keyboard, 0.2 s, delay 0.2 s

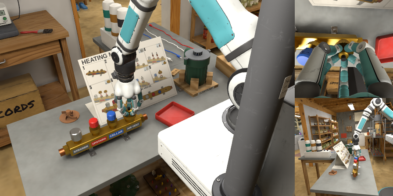R -98 667 836, 0 100 0, 94 0 -34, 21, tips 0 -19 147, 17 -8 146, 7 17 146, -10 16 146, -19 -3 147. Base. Camera 783, -2 59 81, 100 4 0

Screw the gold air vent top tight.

> z11 thumb 0 -1 0 middle 1 0 0 ring -1 1 0 little -1 -1 0
